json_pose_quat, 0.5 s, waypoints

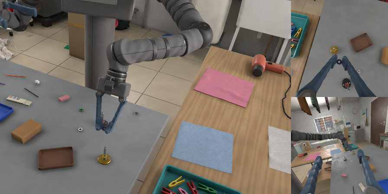R 342 -238 1086, 42 91 -7, 91 -42 -3, 124. L 645 134 878, 42 -12 -90, -28 -96 0, 17. Camera 1353 231 1539, -81 3 -59, -6 99 12
{"right": {"position": [0.342, -0.238, 1.086], "rotation": [0.376, -0.622, -0.384, -0.569], "gripper": 0.124}, "left": {"position": [0.645, 0.134, 0.878], "rotation": [0.030, 0.965, -0.139, 0.220], "gripper": 0.017}}

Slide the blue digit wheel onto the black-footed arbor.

{"left": {"position": [0.531, 0.109, 0.866], "rotation": [0.031, 0.966, -0.139, 0.216], "gripper": 0.000}}
